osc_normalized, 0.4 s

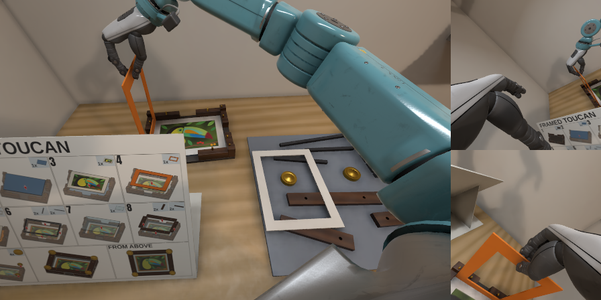R 665 -36 245, 9 18 -98, 39 90 20, 0, tips 14 38 124, 23 50 124, 6 51 124. L 387 190 483, 31 0 -95, -95 0 -31, 96, tips 15 12 123, 21 -106 124, 4 -106 125. Base. Head -28 49. Camera 180 -36 459, 58 -31 -75, -47 -88 0

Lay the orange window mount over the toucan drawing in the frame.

[-0.095, -0.271, -0.043, 0.064, -0.013, 0.028, 0.97, -0.017, -0.135, 0.047, 0.011, 0.062, 0.020, 0.002, 0.053, 0.020, 0.000, 0.000, 0.000, 0.000, 0.000, 0.000, -1.00, 0.000, 0.000, 0.000, 0.000, 0.000, 0.000, 0.000, 0.000, 0.000, 0.000, 0.000, 0.000, 0.000, 0.000]
